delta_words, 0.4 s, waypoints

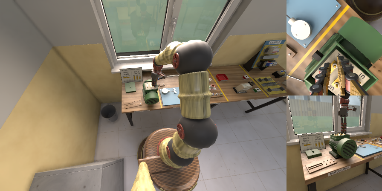R 112 740 571, -1 100 -1, -64 -1 -77, 14. Camera 950, 0 86 52, 100 0 0

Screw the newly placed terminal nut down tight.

R down 2 ccw 56
